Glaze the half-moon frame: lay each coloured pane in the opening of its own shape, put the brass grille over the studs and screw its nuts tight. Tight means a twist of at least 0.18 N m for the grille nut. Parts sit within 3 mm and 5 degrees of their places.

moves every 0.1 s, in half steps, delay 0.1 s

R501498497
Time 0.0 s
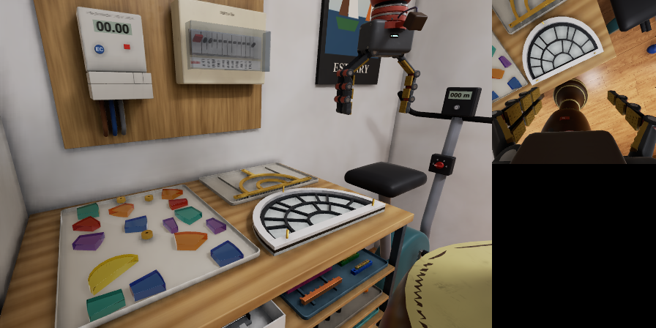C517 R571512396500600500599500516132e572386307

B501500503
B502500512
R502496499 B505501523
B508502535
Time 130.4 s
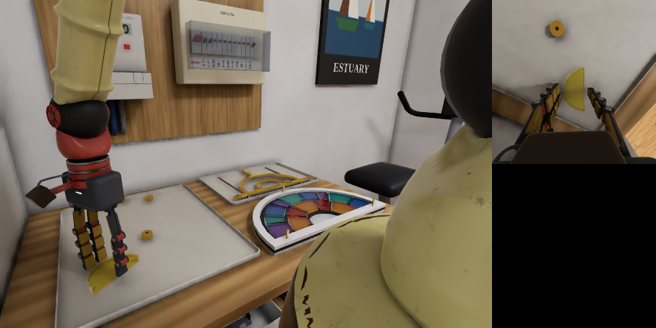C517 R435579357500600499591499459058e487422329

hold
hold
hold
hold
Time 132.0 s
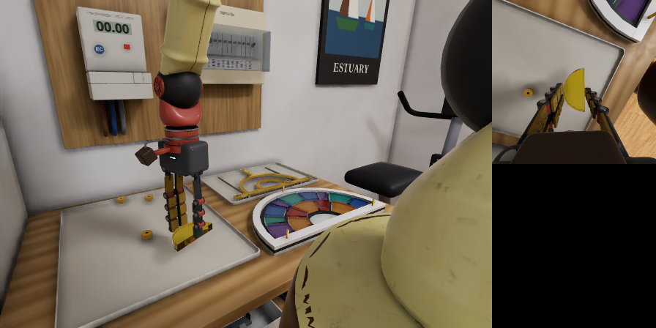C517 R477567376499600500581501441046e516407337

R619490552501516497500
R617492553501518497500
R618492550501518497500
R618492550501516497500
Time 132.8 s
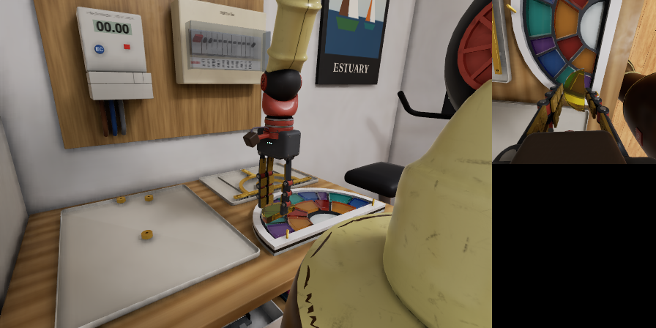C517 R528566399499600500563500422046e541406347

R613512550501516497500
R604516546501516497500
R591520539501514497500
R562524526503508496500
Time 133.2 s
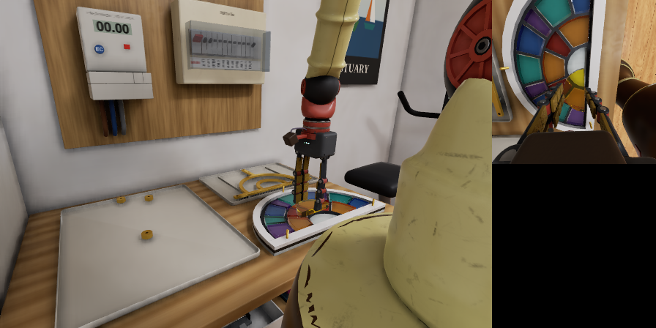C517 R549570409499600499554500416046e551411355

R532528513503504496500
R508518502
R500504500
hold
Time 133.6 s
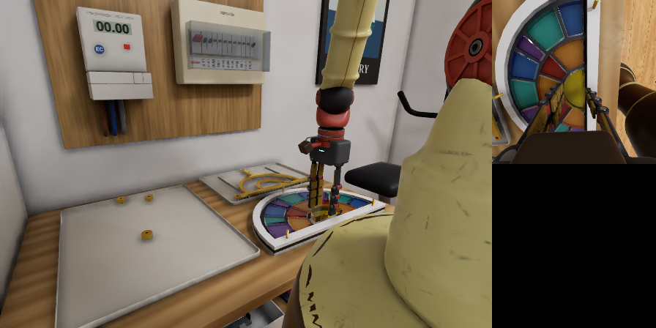C517 R553574411500600500552500415046e553414358

hold
hold
hold
hold
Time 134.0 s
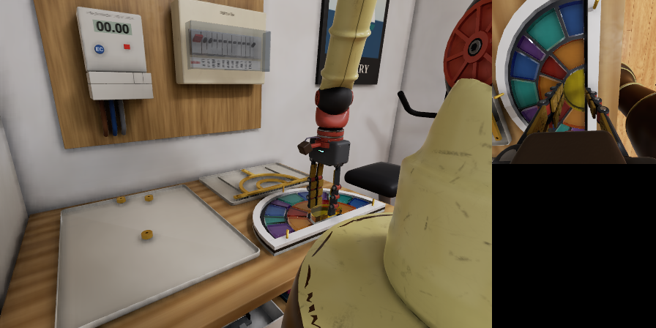C517 R553574411500600500552500415046e553414358

R498496496
hold
hold
hold
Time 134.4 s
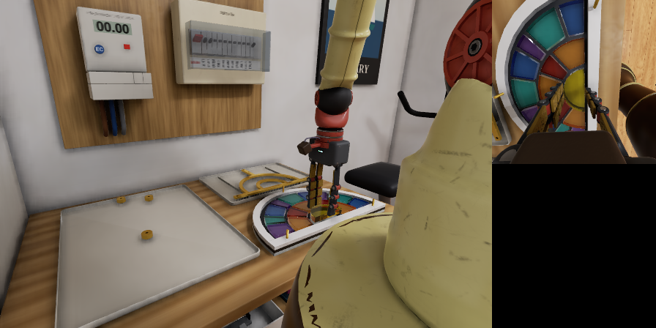C517 R553574411500600500552500415046e553414358

R500498496
R500502496501498502500
R500506496
R500506496
hold
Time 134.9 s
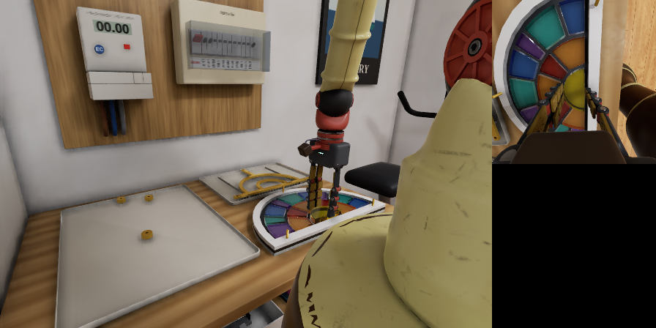C517 R553576411500600500553501415046e553415359

R501498497
R501498497
hold
R501498497500500500514
R501498497500500500507
hold
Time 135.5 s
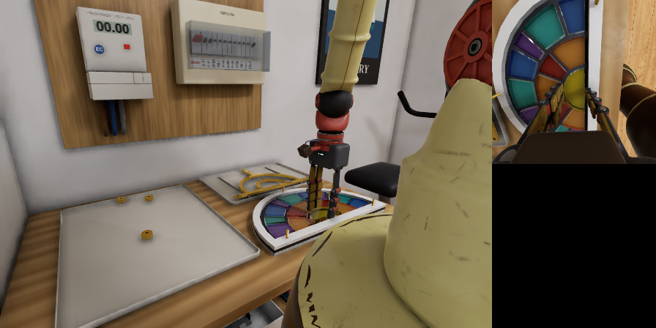C517 R553576411500600500553500415046e553415359

hold
hold
hold
R499494498
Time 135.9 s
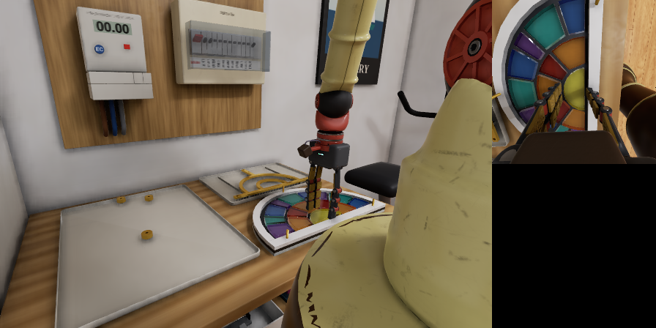C517 R553576411500600500553500415053e553415359

R496474505
R491456516500500500540
R475456550500498500540
R457472584500498500540
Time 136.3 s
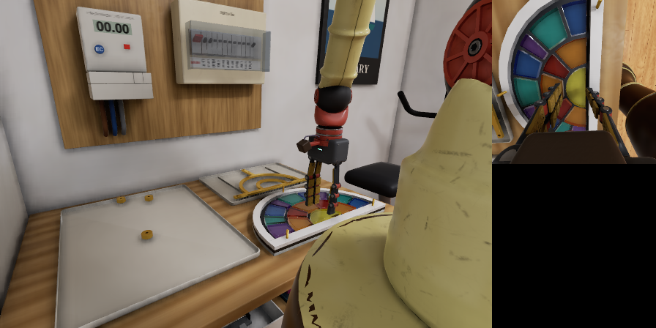C517 R551570415500600500553500415053e552413358

R446486606500500500540
R442494613500500500540
R442496613500498500540
R443496610
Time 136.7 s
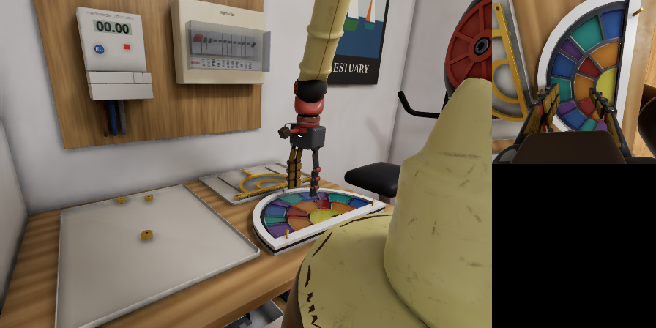C517 R539569439501600499554499416078e545421369

R445494609
R445496609
R447506604
R453520591
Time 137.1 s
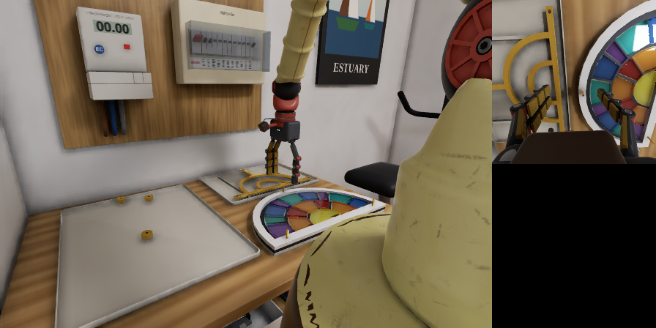C517 R527569462501600498554498416101e539433382

R469532560
R485534531505498502500
R496520509
hold
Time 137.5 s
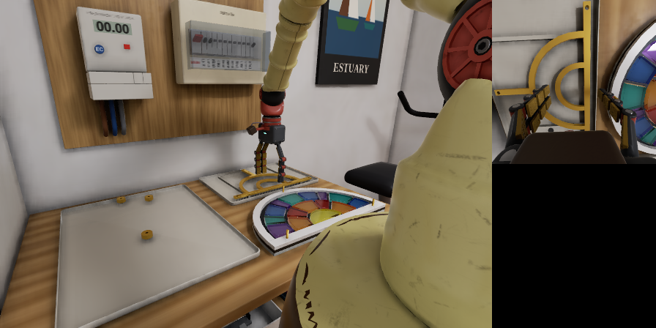C517 R522576471501600499555499417101e537443388

R501496497
hold
hold
hold
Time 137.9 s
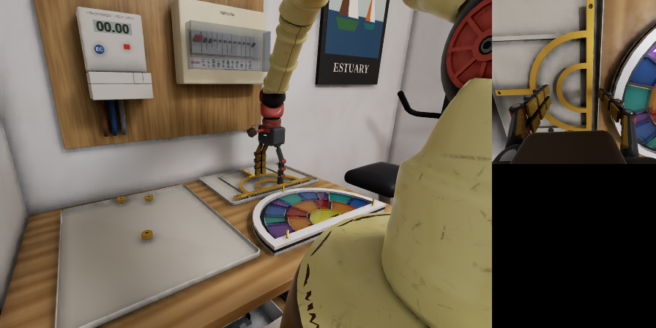C517 R522576471500600500555500417101e537443387

R503512496500502500500
R502524495498502501473
R502522495
hold
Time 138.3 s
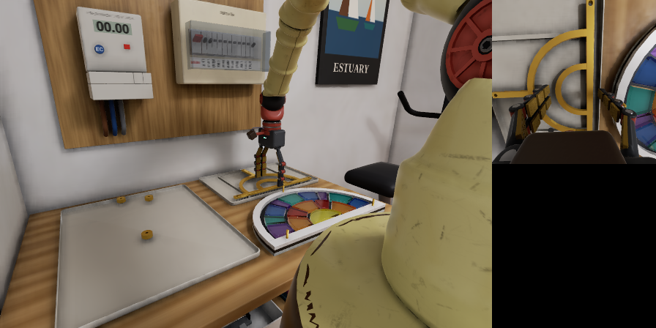C517 R522580470500600499554499416101e537445389

hold
hold
hold
R501498497
